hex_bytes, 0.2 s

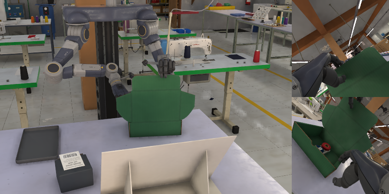R -101 651 1488, 12 96 -26, 41 -28 -87, 57, tips 15 11 124, 24 82 125, 6 84 124, -10 40 67, -21 39 60. L 80 438 1358, -1 55 -83, 1 83 55, 25, tips 15 -28 124, 24 -68 125, 6 -68 125, -10 -40 66, -22 -39 60. Base. Camera 732, 0 36 93, 100 0 0

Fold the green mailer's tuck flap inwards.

8017FA8068008008006B08008008008008008008008008008008008008008008007FC8228068C87FD803D228017DD8028008158007FD816800800800800800800800800800800
